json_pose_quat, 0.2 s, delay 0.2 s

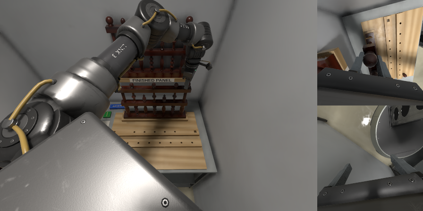R 10 -298 622, 1 2 -100, 1 100 2, 110. L 661 281 1114, 0 0 -100, -97 -24 0, 35. Base. Head 39 50. Camera 110 49 1609, 50 41 -77, 63 -78 0
{"right": {"position": [0.010, -0.298, 0.622], "rotation": [0.004, 0.005, 1.000, 0.010], "gripper": 0.110}, "left": {"position": [0.661, 0.281, 1.114], "rotation": [0.003, -0.789, 0.615, 0.000], "gripper": 0.035}, "base": [0.000, 0.000, 0.000], "head": [0.682, 0.871]}

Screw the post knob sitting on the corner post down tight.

{"left": {"position": [0.660, 0.281, 1.115], "rotation": [-0.001, -0.600, 0.800, 0.002], "gripper": 0.030}, "head": [0.681, 0.871]}
